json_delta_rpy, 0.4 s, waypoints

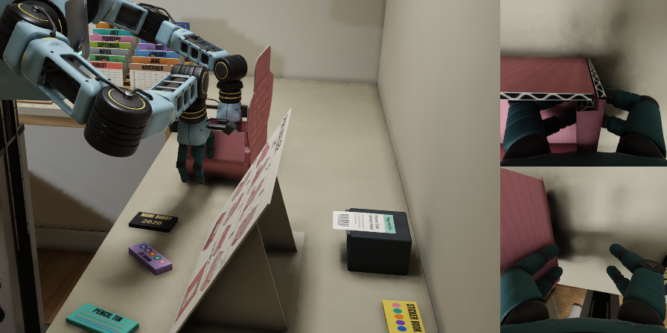R 373 -57 73, 6 27 -96, -20 -94 -28, 69, tips 19 -41 127, 19 44 130, -19 44 129, -19 -41 128. L 442 261 -6, 0 -2 -100, 20 98 -1, 3, tips 19 10 107, 19 -9 107, -19 -9 106, -19 10 107. Base. Camera 451 -1452 655, 3 92 -39, 100 -2 3

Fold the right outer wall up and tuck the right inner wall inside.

{"right": {"position": {"x": 15.1, "y": 68.4, "z": 5.0}, "rotation": {"roll": 19.6, "pitch": -4.1, "yaw": -1.0}, "grip": 0.42, "thumb": {"thumb_x": 0.0, "thumb_y": 11.4, "thumb_z": -8.3}, "index": {"index_x": 0.0, "index_y": -18.1, "index_z": -8.2}, "middle": {"middle_x": 0.0, "middle_y": -18.0, "middle_z": -8.8}, "ring": {"ring_x": 0.0, "ring_y": 15.3, "ring_z": -9.2}}, "left": {"position": {"x": -0.2, "y": -0.4, "z": -4.6}, "rotation": {"roll": 0.2, "pitch": 0.1, "yaw": 0.0}, "grip": 0.00, "thumb": {"thumb_x": 0.0, "thumb_y": -8.7, "thumb_z": -6.3}, "index": {"index_x": 0.0, "index_y": 12.4, "index_z": -11.4}, "middle": {"middle_x": 0.0, "middle_y": 10.6, "middle_z": -9.4}, "ring": {"ring_x": 0.0, "ring_y": -13.0, "ring_z": -9.3}}}
